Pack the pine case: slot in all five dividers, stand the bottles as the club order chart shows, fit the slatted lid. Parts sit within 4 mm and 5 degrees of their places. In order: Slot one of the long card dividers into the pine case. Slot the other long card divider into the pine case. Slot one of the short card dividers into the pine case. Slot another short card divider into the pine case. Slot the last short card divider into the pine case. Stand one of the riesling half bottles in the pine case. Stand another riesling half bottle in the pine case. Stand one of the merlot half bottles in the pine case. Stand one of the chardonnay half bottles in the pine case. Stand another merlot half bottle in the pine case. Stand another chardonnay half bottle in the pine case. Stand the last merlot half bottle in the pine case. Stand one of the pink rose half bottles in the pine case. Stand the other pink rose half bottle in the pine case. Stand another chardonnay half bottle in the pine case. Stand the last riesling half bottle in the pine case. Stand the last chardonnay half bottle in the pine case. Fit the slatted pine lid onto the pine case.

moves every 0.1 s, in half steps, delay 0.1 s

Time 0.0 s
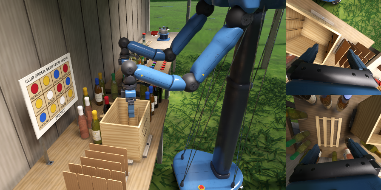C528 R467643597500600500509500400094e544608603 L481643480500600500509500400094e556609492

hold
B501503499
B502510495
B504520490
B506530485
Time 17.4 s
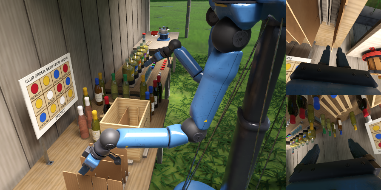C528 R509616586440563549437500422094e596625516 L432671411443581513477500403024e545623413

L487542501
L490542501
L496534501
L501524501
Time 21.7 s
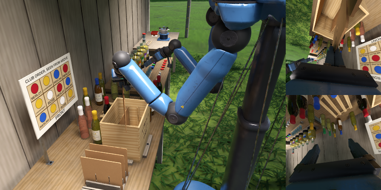C528 R509616586440563549437500423094e596625516 L472615500495579561400501491006e531616434

L539502574501530499500
L533502563501528499500
L525500546500520500500
L517500531501514501500
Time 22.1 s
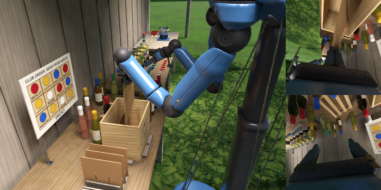C528 R509616586440563549437500423094e596625516 L481615517511579561401502516006e528613443

L510498518503508500500
L506498506
L503500500
hold
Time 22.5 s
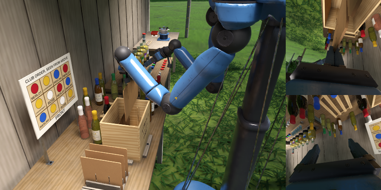C528 R509616586440563549437500422094e596625516 L483615522515578561403502522006e528612445

hold
L499514499
L499526499499500501500
L500526497
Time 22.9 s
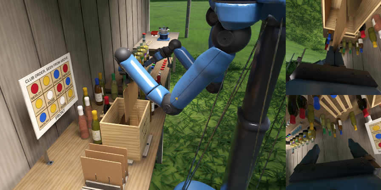C528 R509616586440563549437500422094e596625516 L483617522515578560403502522006e528612445

L500518497
L500512494
L499506493
L499510496
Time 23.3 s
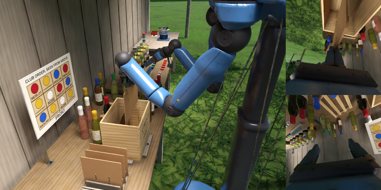C528 R509616586440563549437500422094e596625516 L483621521515578560403501522006e530613443

L500518500497500500500
L501530504494500500500
L501538507493500501500
L503550509494500503500
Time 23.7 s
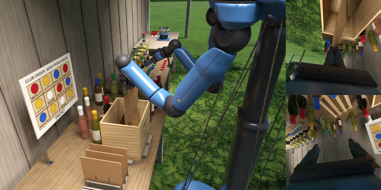C528 R509616586440563549437500422094e596625516 L483626522515580558403502522006e531614443

L504558507
L501560504499500501500
L500562503
L500570500
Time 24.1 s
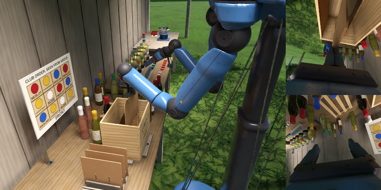C528 R509616586440563549437500422094e596625516 L483639523514581557403501523006e534615442

L500578500
L500588500
L500594500
L501596499
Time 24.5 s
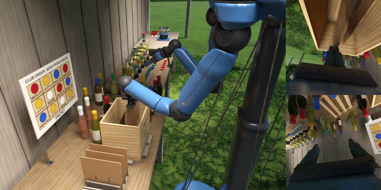C528 R509616586440563549437500422094e596625516 L483655523514581557403501523006e536617440

L501590499
L501576499
L500562500
L500546500
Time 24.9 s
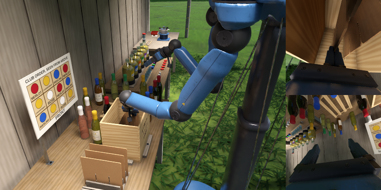C528 R509616586440563549437500422094e596625516 L483677523514581557403501523006e536617440

L500530500
L500516500
L500504500500500500514
L501502499
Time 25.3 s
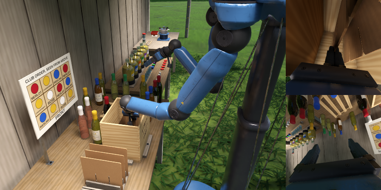C528 R509616586440563549437500422094e596625516 L483683523514581557403501522006e535616441

hold
hold
hold
hold
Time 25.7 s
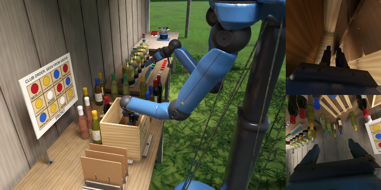C528 R509616586440563549437500422094e596625516 L483683523514581557403501522020e535616441

hold
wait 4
L500474500
L499446499500498500500
L496432490500494500500
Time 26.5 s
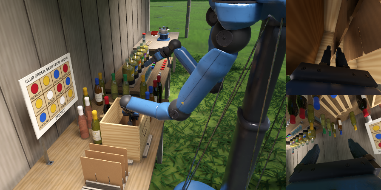C528 R509616586440563549437500422094e596625516 L483681523514581557403501522020e536617440

L492428480497486500504
L482434462497474500500
L472448443499462501500
L463460428497448500500
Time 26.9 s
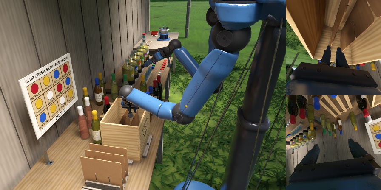C528 R509616586440563549437500422094e596625516 L482667520509582557401501514020e540619436

L456466415499440499500
L456472412497440500500
L460476416497444500500
L465480425497450500500
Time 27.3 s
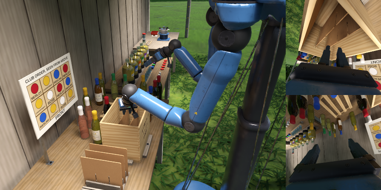C528 R509616586440563549437500422094e596625516 L472657500483583553405501468024e548623427

L468488433497454500500
L468502436497456500500
L471518433497456497500
L467532426497452497500
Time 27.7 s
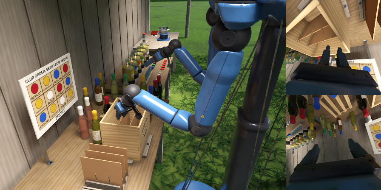C528 R510616586440563549437500422094e596625516 L465655484466584542423500436024e553624422

L465542419497448500500
L468542425497452500500
L474540433499456499500
L478534443499462499500
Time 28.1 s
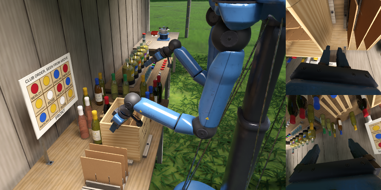C528 R509616586440563549437500422094e596625516 L458663468454585526452500413024e557624420

L482526453499470499500
L486518466499478499500
L492512477499486499500
L496506487499492501500
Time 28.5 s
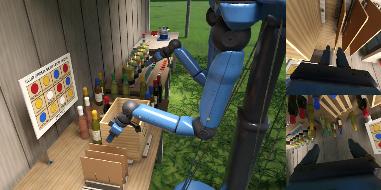C528 R509616586440563549437500422094e596625516 L453670457451586514474500403024e557624419

L497502494
hold
L500500500
hold
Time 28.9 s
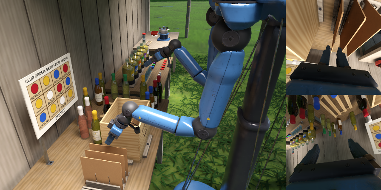C528 R509616586440563549437500422094e596625516 L453671455450586511477500403024e557624419

hold
L493516501
L487534504
L487542504
L490542501
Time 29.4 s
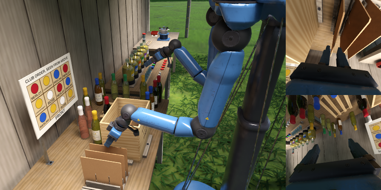C528 R510616586440563549437500422094e596625516 L451676456450586511477500403024e555624420

L494536500
L500526500
L503514500
hold
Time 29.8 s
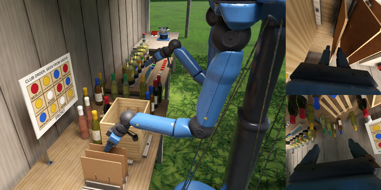C528 R509616586440563549437500422094e596625516 L450683456450586511477500403024e554624420

L500500500
L499500501501500499476
hold
hold
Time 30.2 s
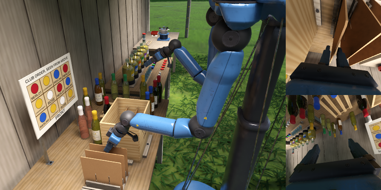C528 R509616586440563549437500422094e596625516 L450683456450586512477500403024e554624421

L501500499
hold
hold
hold
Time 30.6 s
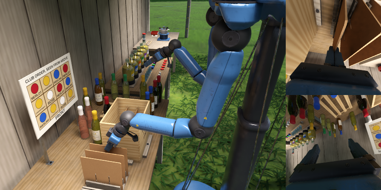C528 R509616586440563549437500422094e596625516 L450683456450586512477500403006e554624420

hold
L500476500
L500450500
L500428500
L500410503
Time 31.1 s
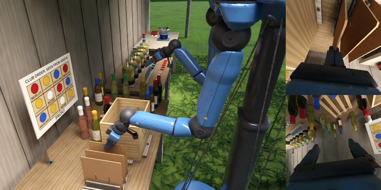C528 R509616586440563549437500422094e596625516 L450678456450586512477500403006e554624420

L501400507
L503398511
L505398517
L507400524
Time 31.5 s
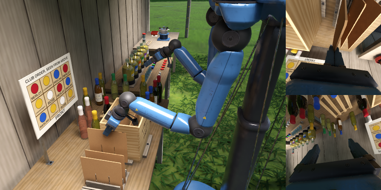C528 R510616586440563549437500422094e596625516 L450657457450586512477500403006e552624421

L510404533499500499500
L509406541
L512410550
L518416558500500497500
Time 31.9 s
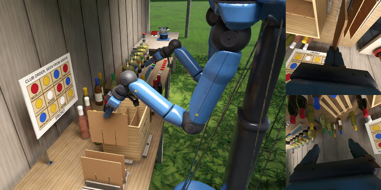C528 R509616586440563549437500422094e596625516 L452638463450586511477500403006e545622426

L521424567
L522432574501500499500
L526446581501500499500
L527464588500500497500
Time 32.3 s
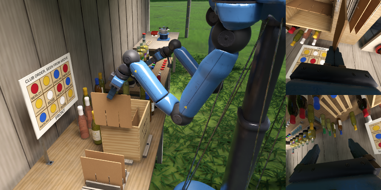C528 R509616586440563549437500423094e596625516 L457618478451587511478500403006e536618436

L530484594500500497500
L532496598501500496500
L532504598
L530506596500502497500
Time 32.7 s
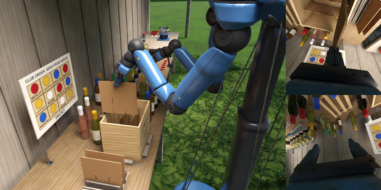C528 R509616586440563549437500423094e596625516 L463613499454588511478501402006e533613449

L530506594
L529506589503500497500
L526506578
L521506564
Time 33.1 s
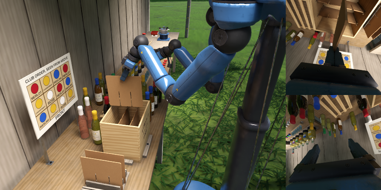C528 R509616586440563549437500423094e596625516 L470615520455589511478501402006e534608460

L514504545
L510502530
L505502517500502497500
L503498506
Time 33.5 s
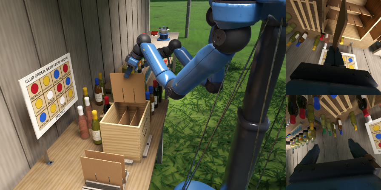C528 R509616586440563549437500423094e596625516 L473616531456589512478502403006e535604465

L501498501500500500500
L500500500
hold
hold
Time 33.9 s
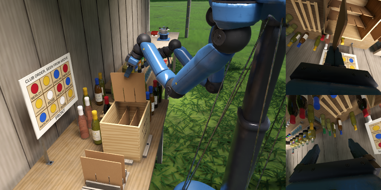C528 R509616586440563549437500422094e596625516 L474616532456589512477502403006e535604466

L501512499
L500526497
L499526499
L499518501
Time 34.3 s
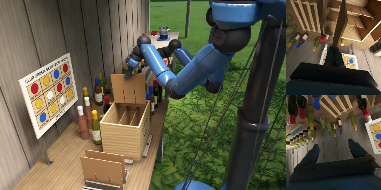C528 R509616586440563549437500422094e596625516 L474619532456589512477502403006e536605465

L497512500
L494506500
L497510500501500501500
L503516500501500504500
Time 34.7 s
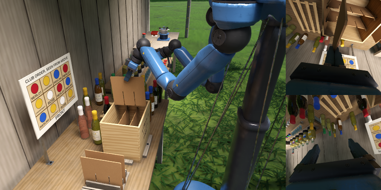C528 R509616586440563549437500422094e596625516 L473622532456589512477502403006e536605464

L507526499501500507500
L509534497501500507500
L511548497503500506500
L511556497501500504500
